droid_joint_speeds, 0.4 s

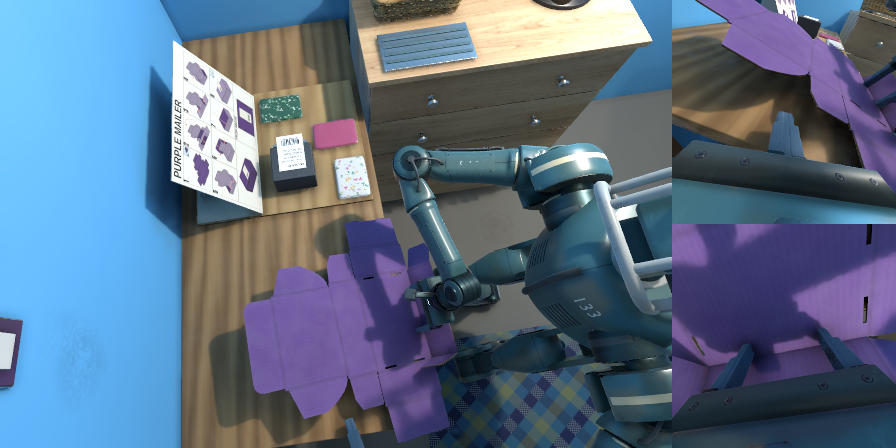R joints 82 20 -97 122 -123 90 -80, 371 -19 786, 36 2 -93, 7 -100 1, 90. L joints 76 47 -101 58 -8 63 -106, 582 220 808, 18 -92 -34, -98 -19 0, 0. Torso joints 276. Base. Camera 546 102 1822, -1 -35 -94, -99 15 -5

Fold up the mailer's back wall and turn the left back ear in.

[-0.01, -0.01, -0.08, 0.08, -0.21, 0.02, 0.11, 0.18, 0.00, -0.01, 0.00, -0.01, 0.00, 0.00, 0.00, 1.00, 0.000, 0.000, 0.000, 0.000]
